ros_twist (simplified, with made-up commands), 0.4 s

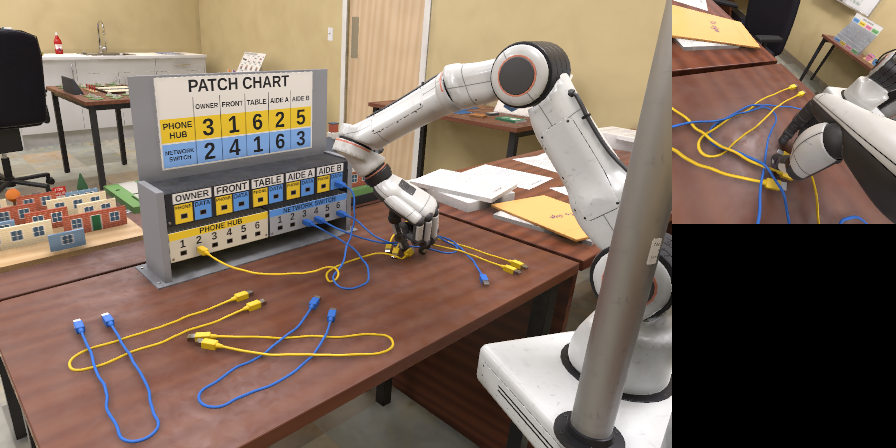R 546 156 22, 15 -12 -98, -61 -79 0, 9, tips 22 45 176, 22 88 178, 9 62 106, -14 57 94, -30 55 85. Base. Camera -505 655 508, 90 -26 -36, -27 -96 2

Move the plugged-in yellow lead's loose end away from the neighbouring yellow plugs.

twist: {linear: {x: -0.010, y: 0.008, z: 0.000}, angular: {x: 0.00, y: 0.00, z: 0.00}}
gripper: {position: 0.010}
thumb: {thumb_x: 0.000, thumb_y: 0.000, thumb_z: 0.000}
index: {index_x: 0.000, index_y: 0.000, index_z: 0.000}
middle: {middle_x: 0.000, middle_y: 0.000, middle_z: 0.000}
ring: {ring_x: 0.000, ring_y: 0.000, ring_z: 0.000}
little: {little_x: 0.000, little_y: 0.000, little_z: 0.000}
cmd_vel: {linear: {x: 0.000, y: 0.000}, angular: {z: 0.000}}
